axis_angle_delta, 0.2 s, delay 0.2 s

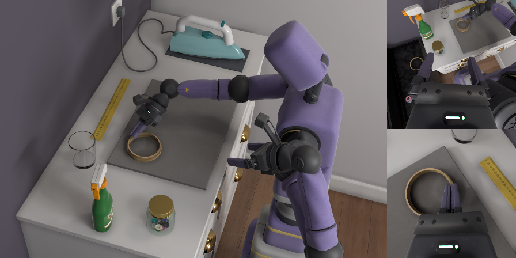R 540 -24 885, 42 65 -63, 88 -46 11, 2. L 168 230 1190, 79 -31 -53, -42 -90 -11, 68. Camera 78 1149 2181, 16 -69 -71, -96 -28 6

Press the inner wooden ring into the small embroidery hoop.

right position: -0.1 0.1 -0.9; rotation: 0.45 0.89 0.00 5.7; gripper: 1.3
left position: 0.0 0.0 0.0; rotation: 0.67 -0.74 0.04 0.1
